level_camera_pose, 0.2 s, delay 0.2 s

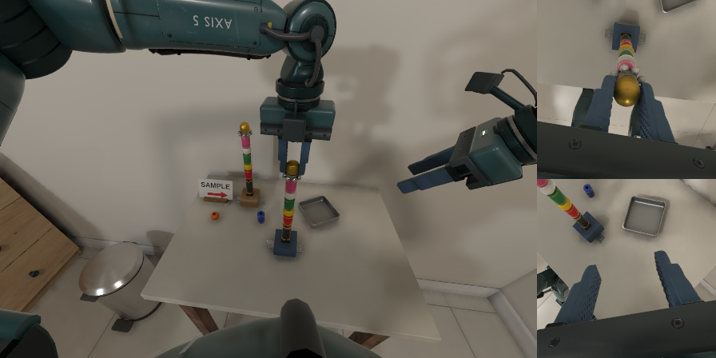R 256 226 274, -44 80 40, 67 0 74, 57. L 46 229 308, 1 100 0, 98 -1 -21, 25. Base. Camera 511, 0 65 76, 100 0 0
R564557319456580540567500574057 L512557327501600500598499479025 B500500500

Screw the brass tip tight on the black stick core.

L512557327502600500543499410000
